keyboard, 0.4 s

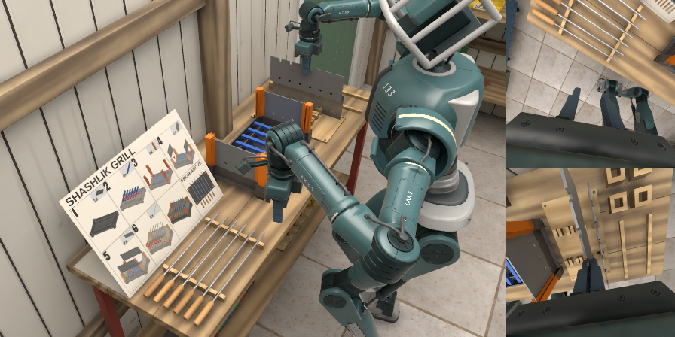R 186 862 1473, 0 100 0, 51 0 86, 3. L 66 818 775, 0 100 0, 26 0 97, 37. Base. Camera 1041, 0 67 75, 100 0 0

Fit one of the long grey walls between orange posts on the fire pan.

R> a32 r77 s29 e8 x3
